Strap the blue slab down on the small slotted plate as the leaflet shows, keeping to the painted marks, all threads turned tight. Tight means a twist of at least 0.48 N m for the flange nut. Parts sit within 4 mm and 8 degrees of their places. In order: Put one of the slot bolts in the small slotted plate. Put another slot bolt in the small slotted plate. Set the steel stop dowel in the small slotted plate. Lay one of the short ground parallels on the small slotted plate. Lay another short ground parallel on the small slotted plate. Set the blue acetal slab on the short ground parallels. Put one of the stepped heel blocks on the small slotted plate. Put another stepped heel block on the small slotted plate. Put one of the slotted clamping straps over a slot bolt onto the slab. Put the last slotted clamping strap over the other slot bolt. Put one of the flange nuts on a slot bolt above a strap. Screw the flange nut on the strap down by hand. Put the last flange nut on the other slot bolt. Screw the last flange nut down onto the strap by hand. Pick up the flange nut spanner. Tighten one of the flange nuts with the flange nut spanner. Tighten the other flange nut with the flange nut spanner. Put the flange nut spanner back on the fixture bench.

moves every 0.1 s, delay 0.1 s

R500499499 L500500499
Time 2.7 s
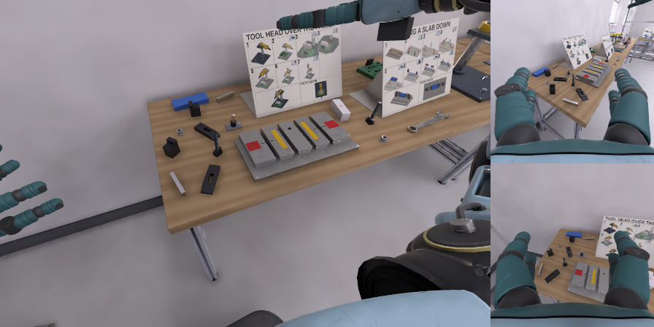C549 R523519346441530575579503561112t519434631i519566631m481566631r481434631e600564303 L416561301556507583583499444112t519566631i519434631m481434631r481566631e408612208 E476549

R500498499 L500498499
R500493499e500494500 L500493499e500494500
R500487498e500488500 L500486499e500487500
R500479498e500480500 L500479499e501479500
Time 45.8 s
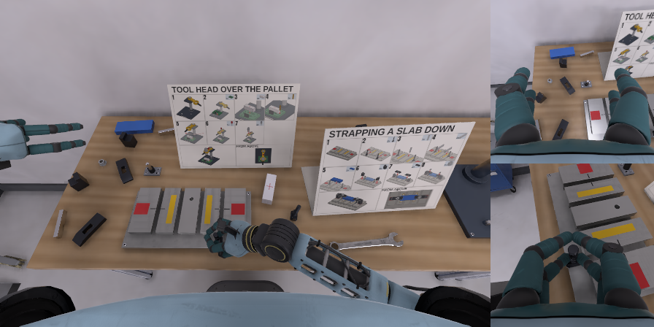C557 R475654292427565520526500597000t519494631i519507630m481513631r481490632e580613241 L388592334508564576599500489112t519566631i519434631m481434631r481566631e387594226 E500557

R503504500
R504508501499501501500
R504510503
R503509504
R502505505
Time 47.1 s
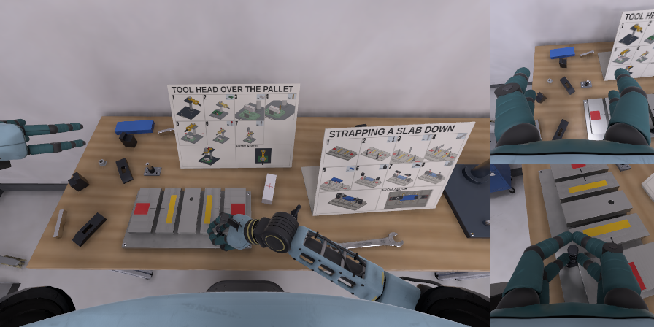C557 R475657297427565520527501596000t519494631i519507630m481513631r481490632e579613244 L388592334508564576599500489112t519566631i519434631m481434631r481566631e387594226 E500557

hold
R501500507
R501500514
R501500521
R501500524
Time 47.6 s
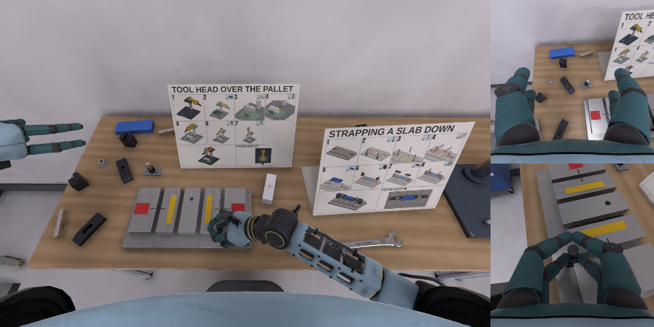C557 R476657300427565520527501596000t519494631i519507630m481513631r481490632e579613247 L388591334508564576599500489112t519566631i519434631m481434631r481566631e387594226 E500557

R501500525
R501500526
R501500526
R502499526m500494498
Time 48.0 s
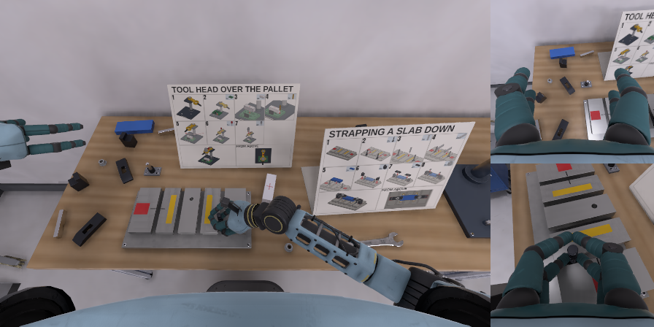C557 R476657309427565520527501596000t519494631i519507630m481513631r481490632e577612253 L388591334508564576599500489112t519566631i519434631m481434631r481566631e387594226 E500557

R502499525
R501499522
R501500515
hold
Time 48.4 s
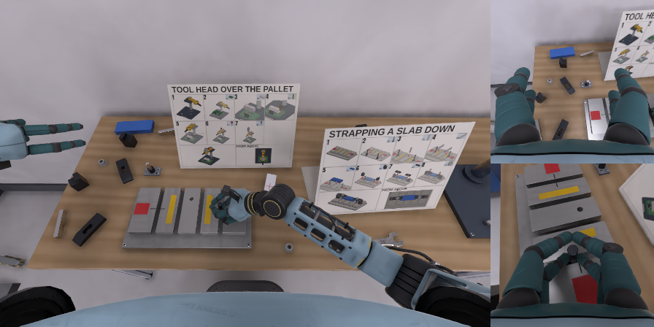C557 R476657316427565520527501596000t519494631i519507630m481513631r481490632e575612257 L388592334508564576599500489112t519566631i519434631m481434631r481566631e387594226 E500557

hold
hold
hold
hold
Rt500500499i500498499m500495498r500506497
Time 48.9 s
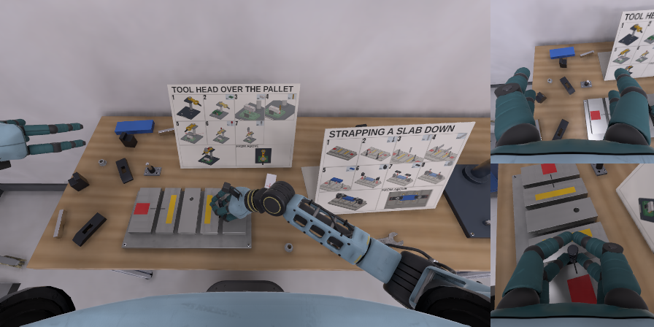C557 R476657317427565520527501596000t519494631i519507630m481513631r481490632e575612258 L388592334508564576599500489112t519566631i519434631m481434631r481566631e387594226 E500557

Rt500495500i500504500m500500499r500500498
Rt500489501i500511501m500505500r500493500
Rt500488501i500513501m500507500r500491500
R501499499r500491500
Rr500495500
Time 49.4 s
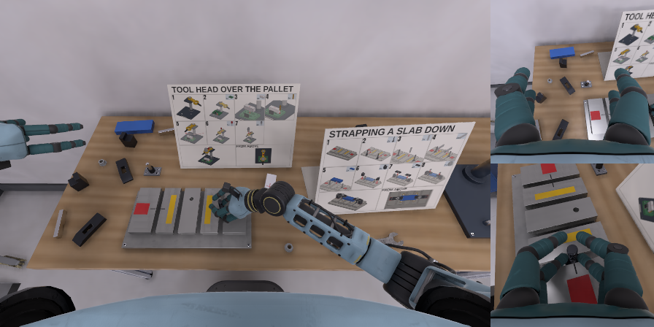C557 R476658317427565520527501596019t519482631i519517631m481518631r481483631e575612258 L388591334508564576599500489112t519566631i519434631m481434631r481566631e387594226 E500557

Ri500502500r500498500
hold
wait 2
R506494498 L508502500500502500500t500488500i500512500m500512500r500488500
R513488496 L517505502500504500500
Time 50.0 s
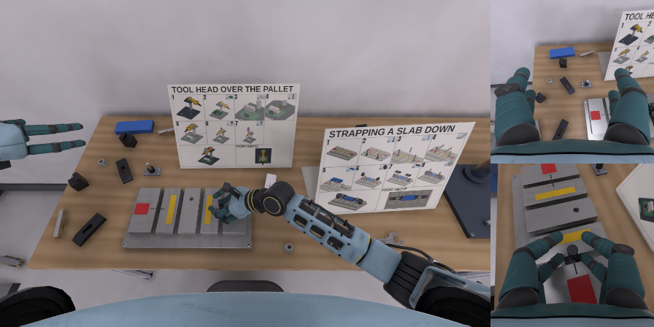C557 R476657317427565520527501596024t519480631i519520631m481520631r481480631e575612258 L388592334508564576599500489110t519563632i519437631m481437631r481563632e387594226 E500557

R523480493 L531510504500507500500t500489500i500511500m500511500r500489500
R531474491 L543514506500510500500t500489499i500510499m500510499r500490499
R537469491 L555519509500513500500t500489500i500511500m500511500r500489500
R540467492500501500500 L564523511500515500500t500489500i500511500m500511500r500489500
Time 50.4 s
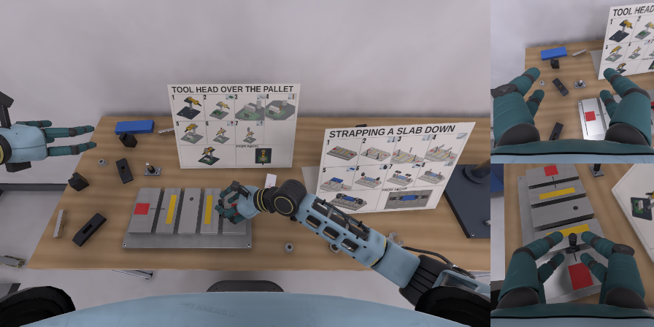C557 R485650315427565520527501596024t519480631i519520631m481520631r481480631e584609255 L400596336516565575598500480079t519547631i519451631m481451631r481549631e388595227 E500557

R543466496500504500500 L570526512500517500500t500488500i500512500m500512500r500488500
R547465502500508500500e541476489 L573527512500518500500t500488500i500511500m500511500r500489500
R553463509500513500500 L574527511501518499500t500488500i500511500m500511500r500489500
R559461515500518501500 L575527510501519499500t500488500i500512500m500512500r500488500
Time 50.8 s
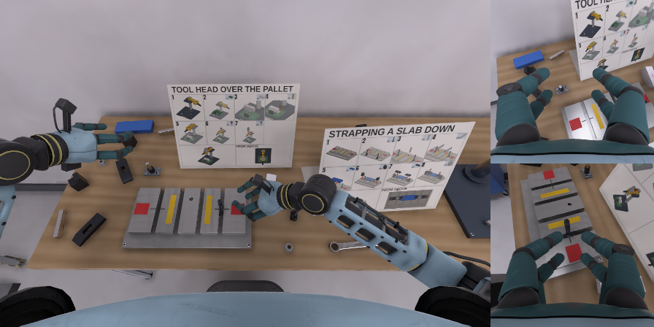C557 R500638315429565526535501594024t519480631i519520631m481520631r481480631e597602251 L423605340529565570592500462051t519532631i519464631m481464631r481536631e387596232 E500557

R562459518500521501500 L575527508501519499500t500493500i500512500m500512500r500488500
R564458520501522501500 L575528504500519500500t500494500i500507500m500507500r500493500
R564459520501523500500 L575528499500519500500i500506500m500506500r500494500
R564459521501523500500 L574528493500519499500t500496499i500506499m500506499r500494499
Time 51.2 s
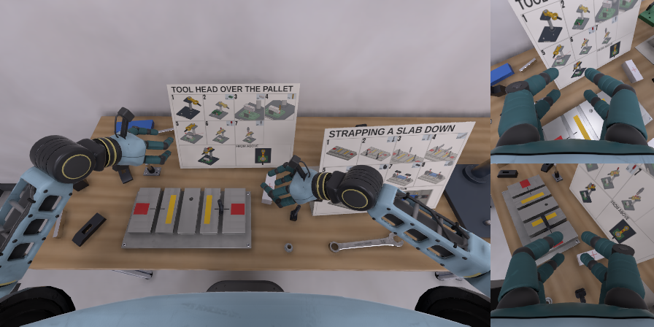C557 R520625321436565542556501583024t519480631i519520631m481520631r481480631e610589244 L447614342542565563583500444032t519523631i519475631m481475631r481525632e391600241 E500557

R564459520500523500500 L573528487500519499500t500490497i500516495m500516495r500484495
R565458521500523500500 L572528481500519499500t500499500i500501500m500501500r500499500
R563458521501523500500e523442485 L570528475500519500500t500503501
R561458521501522500500e511468478 L568528470500519500500i500494502m500494502
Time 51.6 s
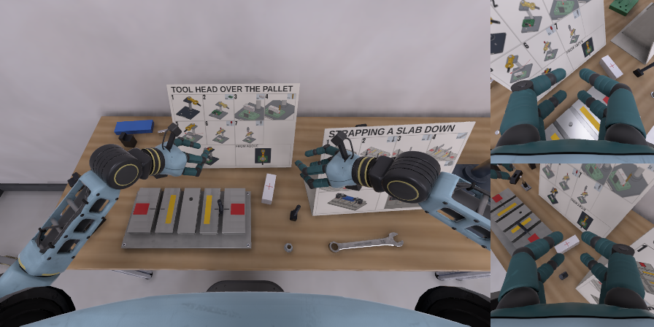C557 R541612328449565557575501566024t519480631i519520631m481520631r481480631e619570239 L471623336555565553570500428023t519520631i519481630m481481630r481519630e398606246 E500557

R561458521501523500500e500497474 L566528466500519499500
R563458521501523499500 L565528463500519499500
R565458521501524499500 L565528461500519499500
R566458521501524499500 L565528461500519500500
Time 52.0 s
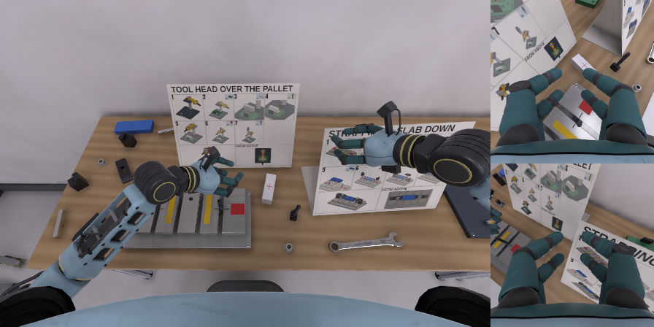C557 R561599335464565568589501546024t519480631i519520631m481520631r481480631e619570232 L492632325565564541553500415027t519522631i519478631m481478631r481522631e406610247 E500557

R565459521500524500500 L564527462500518500500
R563459521500524500500 L562527463500518500500
R558462519500522500500e504491508 L557526468500515500500
R551466517501519499500e504488510 L550525475500513500500
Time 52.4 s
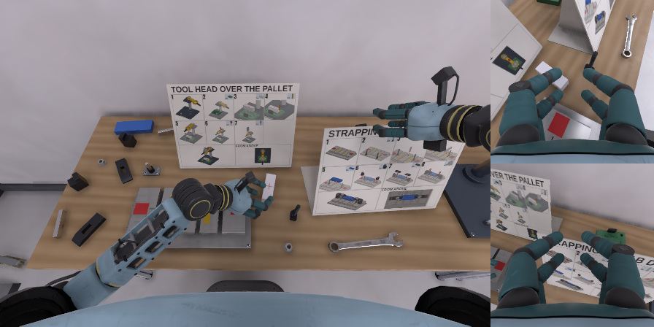C557 R582586342482565574597501522024t519480631i519520631m481520631r481480631e619571232 L512641313571564528536501407028t519522631i519478631m481478631r481522631e415614248 E500557

R540473512501515499500e504488507 L539522486
R529480509501511499500 L528518494
R516488505 L516512499
R507493502501504500500
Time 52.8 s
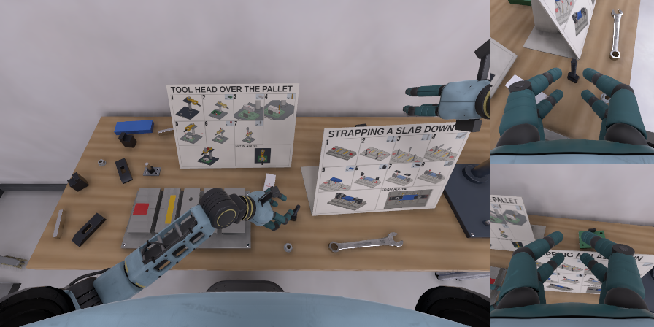C557 R593579345493564576600500509024t519480631i519520631m481520631r481480631e620567234 L523648309573564523530501404028t519522631i519478631m481478631r481522631e422616250 E500557

hold
hold
hold
hold
hold
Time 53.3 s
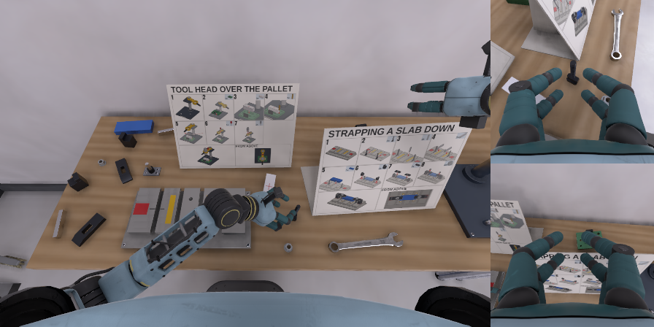C557 R594579346494564577600500507024t519480631i519520631m481520631r481480631e620567234 L524648309573564523530501404028t519522631i519478631m481478631r481522631e423616250 E500557

hold
R498499499 L498499499
R497499499
hold
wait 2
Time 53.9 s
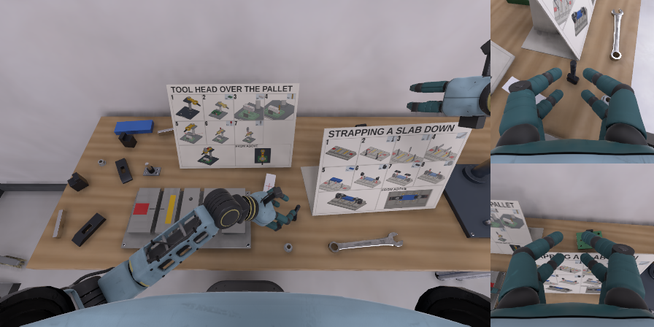C557 R594579346494564577600500507024t519480631i519520631m481520631r481480631e620567234 L524648309573564523530501404028t519522631i519478631m481478631r481522631e423616250 E500557

hold
L505505500500501499500
L512510502
L520518504499502499500
L525522506
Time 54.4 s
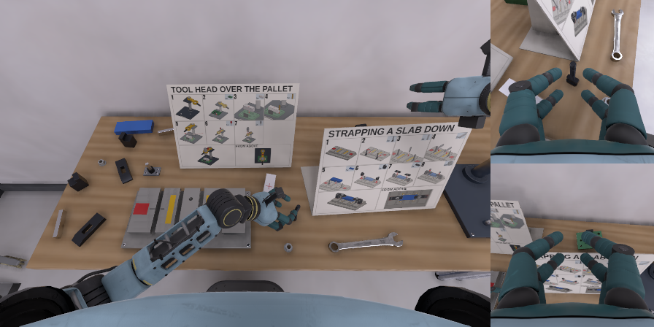C557 R594579346494564577600500507024t519480631i519520631m481520631r481480631e620567234 L527651310574564522528500404028t519522631i519478631m481478631r481522631e426616251 E500557

L526523507
L524521506
L519517505
L514512503
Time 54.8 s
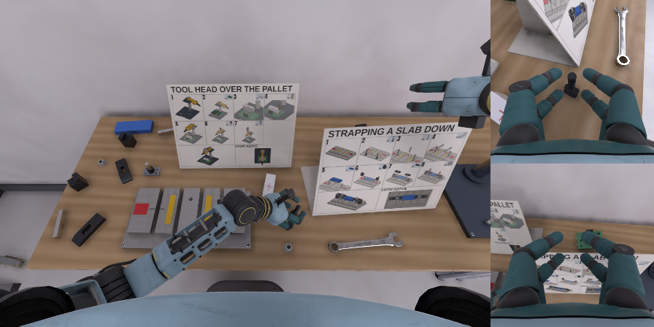C557 R594579346494564577600500507024t519480631i519520631m481520631r481480631e620567234 L535658312574564521528499404028t519522631i519478631m481478631r481522631e434616254 E500557

L508507502
hold
hold
hold
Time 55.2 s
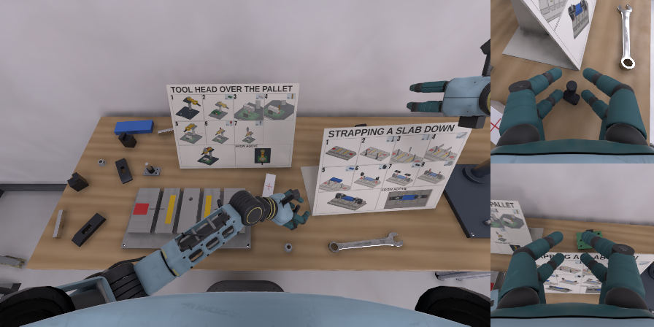C557 R594579346494564577600500507024t519480631i519520631m481520631r481480631e620567234 L538660313574564521528499404028t519522631i519478631m481478631r481522631e436616255 E500557

L499500499
hold
Lt500495500i500505500m500505500r500494500
hold
Lt500495500i500505500m500505500r500494500
Lt500495500i500505500m500505500r500494500
Lt500495500i500505500m500505500r500494500
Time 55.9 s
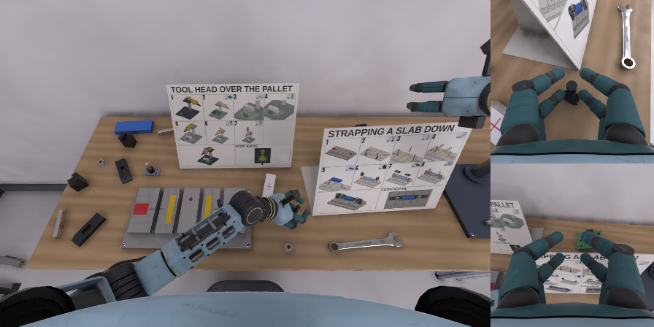C557 R594579346494564577600500507024t519480631i519520631m481520631r481480631e620567234 L538661313574564521528499404017t519517631i519483631m481483631r481516631e436616255 E500557

Lt500495500i500505500m500505500r500494500
Lt500495500i500505500m500505500r500494500
Lt500495500i500505500m500501500r500499500
Lt500495500i500505500m500500499
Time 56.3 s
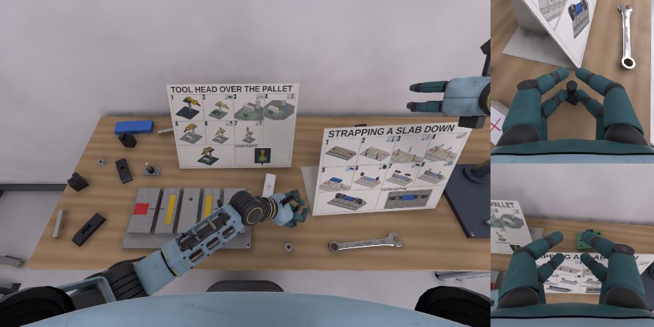C557 R594579346494564577600500507024t519480631i519520631m481520631r481480631e620567234 L538660313574564521528499404005t519510631i519489631m481487632r481511632e436616255 E500557

Lt500495500i500505500m500500499
Lt500499500i500501500m500503499r500497499
Lt500494496i500510495m500513495r500487494
Lt500486492i500522487m500525488r500475487
Lt500484491i500525485m500528485r500472484
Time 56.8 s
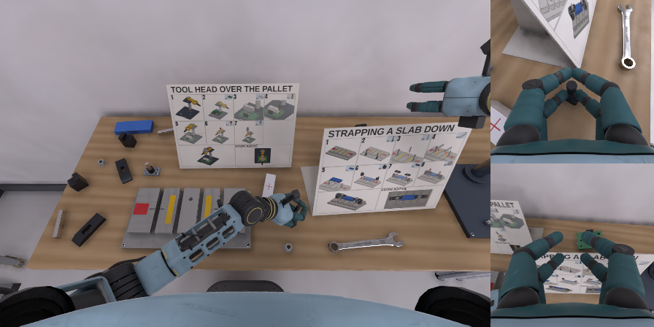C557 R594579346494564577600500507024t519480631i519520631m481520631r481480631e620567234 L538661313574564521528499404000t519505630i519494630m481488631r481510631e436616255 E500557

Lt500491496i500515492m500518492r500481491
Lt500499499i500504498m500508497r500491497
L499498499t500501500i500500499m500505498r500494498
R499499498 L499492499t500501500
L498483499
L493472496i500502499m500506498e490500499
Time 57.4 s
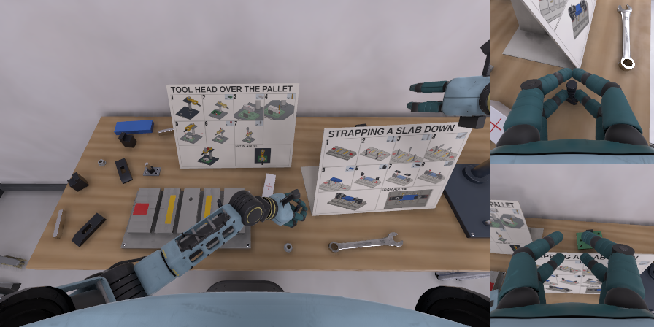C557 R594579345494564577600500507024t519480631i519520631m481520631r481480631e620567234 L538659313574564521528499404000t519507630i519493630m481487631r481511632e436616255 E500557

L484466490t500491495i500515492m500519491r500480490
L468469481t500482489i500527482m500532481r500468480
L452477472t500481488i500529480m500535478r500466477
L440485465t500488493i500520488m500526486r500474485
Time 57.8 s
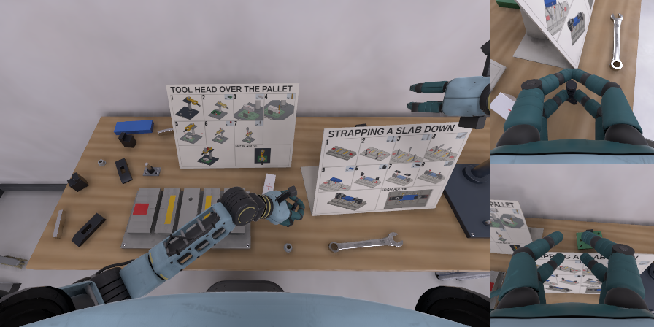C557 R594579345494564577600501507024t519480631i519520631m481520631r481480631e619568234 L529649309574564521528500404000t519505629i519495629m481488631r481509631e427616251 E500557

L434489461t500495497i500511494m500517492r500483491
L431490463t500501500i500501499m500507497r500492496
L430491466t500503501i500498500m500505498r500495498
L427491473i500498500
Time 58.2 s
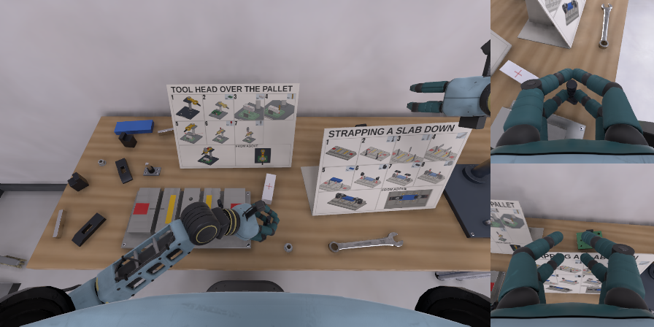C557 R594579345494564577600500507024t519480631i519520631m481520631r481480631e620568234 L508646298574564521528500404000t519507629i519493629m481487631r481510631e405610240 E500557

L425491481
L423490491t500491495i500513493m500519491r500481490
L423490501t500482490i500526483m500532481r500468480
L424491511500501500500t500479487i500530478m500537475r500463474
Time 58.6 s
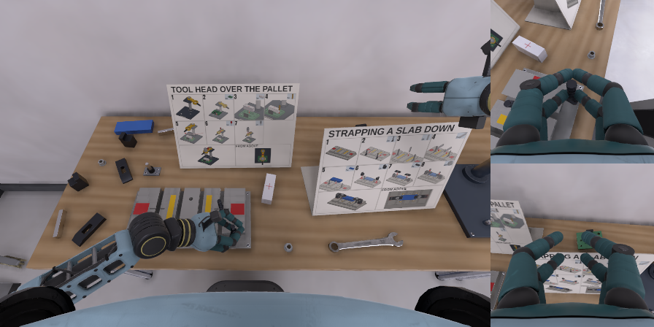C557 R594579346494564577600500507024t519480631i519520631m481520631r481480631e620568234 L483643294574564521528499404000t519506628i519495628m481488631r481509631e383592237 E500557

L425491520t500486492i500522486m500530482r500470481
L426492527t500492496i500513492m500521489r500478488
R500499499 L428492531t500499499i500503498m500512495r500488494
L435492531t500504501i500496501m500505498r500495498
